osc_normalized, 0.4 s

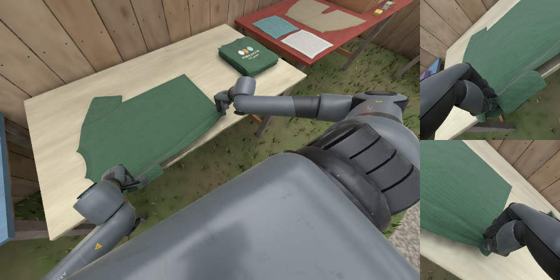R 517 -331 856, -4 -1 -100, 99 16 -4, 0, tips 16 36 124, 24 53 126, 6 53 126, -13 47 121. L 365 151 898, -4 0 -100, -99 -12 4, 0, tips 15 -37 124, 24 -50 125, 6 -51 125, -13 -47 121. Base. Camera 107 -32 1450, 42 -24 -87, -50 -87 0

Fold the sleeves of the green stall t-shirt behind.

[0.050, 0.007, 0.042, -0.009, 0.049, 0.000, 1.00, 0.000, 0.000, 0.000, 0.000, 0.000, 0.000, 0.000, 0.000, 0.000, 0.000, 0.000, 0.000, 0.218, 0.027, 0.161, -0.005, 0.045, 0.000, 1.00, 0.000, 0.000, 0.000, 0.000, 0.000, 0.000, 0.000, 0.000, 0.000, 0.000, 0.000, 0.000, 0.000, 0.000, 0.000]
